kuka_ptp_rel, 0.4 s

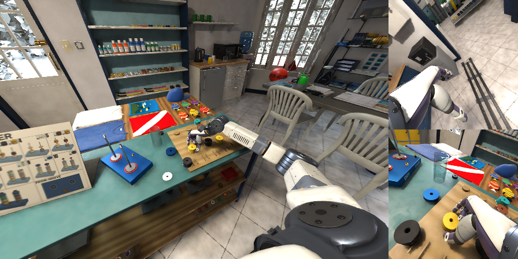R joints 39 54 -38 92 74 -57 16, 598 -283 35, -7 35 -94, 98 21 0, 38, tips 15 10 124, 15 83 125, 6 43 74, -10 40 66, -21 39 60. L joints 83 134 -59 105 67 -98 61, 100 731 304, 0 0 -100, 12 -99 0, 96, tips 15 12 123, 21 -106 124, 4 -106 125, -13 -107 122, -28 -104 102. Torso joints 629. Base. Head -28 37. Camera 126 -41 556, 71 -38 -60, -47 -88 0

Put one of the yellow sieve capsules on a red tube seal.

R: PTP_REL {A1 -0.08, A2 0.02, A3 0.00, A4 0.00, A5 0.00, A6 0.08, A7 -0.03}
R: GRIP(25.1)
R: SET_thumb({thumb_x 0.1, thumb_y 11.5, thumb_z 0.0})
R: SET_index({index_x 0.0, index_y -12.2, index_z 0.0})
